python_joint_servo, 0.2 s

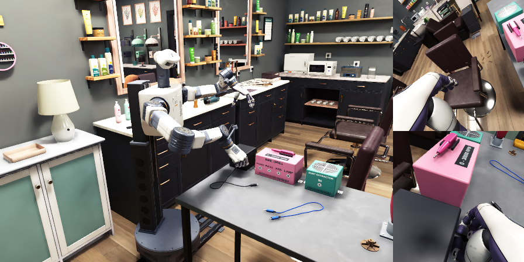R joints 78 48 -98 120 41 -70 120, 518 -130 36, 3 40 -92, 87 -46 -17, 0, tips 15 35 106, 19 55 109, 6 45 63, -10 43 56, -22 42 51. L joints 85 53 -56 125 69 -102 63, 484 200 282, 0 0 -100, -100 0 0, 96, tips 15 12 123, 21 -106 124, 4 -106 125, -13 -107 122, -28 -104 102. Torso joints 661. Camera 662 -1485 693, -26 91 -32, 96 26 -3
right.servo_j([1.368, 0.845, -1.713, 2.091, 0.723, -1.217, 2.087])
right.gripper.move(0.000)
right.move_thumb(0.015, 0.035, 0.106)
right.move_index(0.019, 0.055, 0.109)
right.move_middle(0.006, 0.045, 0.063)
right.move_ring(-0.010, 0.043, 0.056)
right.move_little(-0.022, 0.042, 0.051)
left.servo_j([1.481, 0.925, -0.981, 2.189, 1.207, -1.779, 1.098])
left.gripper.move(0.096)
left.move_thumb(0.015, 0.012, 0.123)
left.move_index(0.021, -0.106, 0.124)
left.move_middle(0.004, -0.106, 0.125)
left.move_ring(-0.013, -0.107, 0.122)
left.move_little(-0.028, -0.104, 0.102)
torso.move(0.661)

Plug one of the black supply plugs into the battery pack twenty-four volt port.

right.servo_j([1.368, 0.850, -1.713, 2.092, 0.724, -1.215, 2.082])
right.move_thumb(0.020, 0.049, 0.098)
right.move_index(0.022, 0.040, 0.098)
right.move_ring(-0.010, 0.044, 0.056)
right.move_little(-0.021, 0.042, 0.051)
